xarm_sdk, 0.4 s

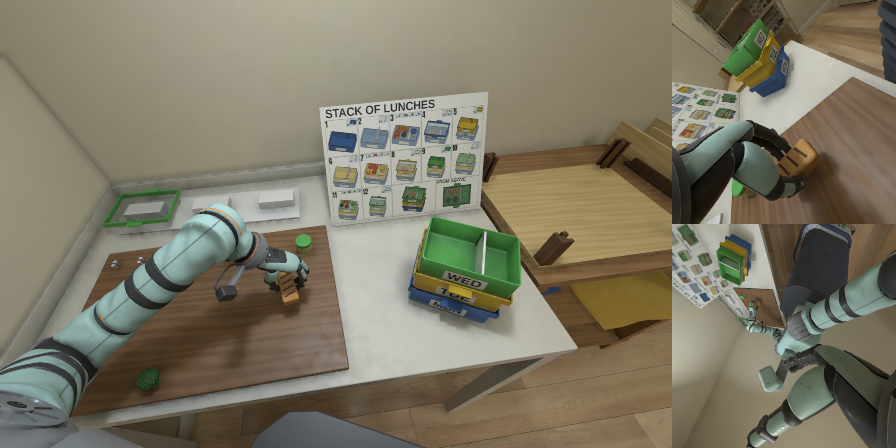R 140 -452 630, 38 83 41, -28 53 -80, 81, tips 13 -10 103, 18 89 104, 3 90 105. L 373 212 69, -6 9 -99, -57 81 10, 29, tips 13 -19 104, 20 -61 105, 5 -61 105. Base. Head 16 42. Camera 135 22 570, 63 21 -75, 28 -96 -3
right.set_servo_cartesian([139.9, -452.2, 629.6, -62.7, 25.6, -11.9])
right.set_gripper_position(850)
right.move_thumb(12.6, -10.4, 103.3)
right.move_index(17.8, 89.0, 104.3)
right.move_middle(3.4, 89.6, 105.3)
left.set_servo_cartesian([372.5, 212.5, 68.7, 174.1, 0.1, -145.0])
left.set_gripper_position(303)
left.move_thumb(13.2, -19.3, 104.2)
left.move_index(20.3, -60.6, 105.2)
left.move_middle(4.8, -60.7, 105.2)
base.move(0.0, 0.0, 0.0)
head.move(16.1, 41.7)

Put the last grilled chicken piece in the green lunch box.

right.set_servo_cartesian([138.8, -452.5, 629.6, -62.7, 25.6, -11.9])
left.set_servo_cartesian([325.2, 191.5, 75.6, 174.1, -0.2, -145.1])
left.set_gripper_position(147)
left.move_thumb(14.0, -29.5, 102.1)
left.move_index(19.4, -54.9, 104.1)
left.move_middle(4.7, -55.2, 103.8)
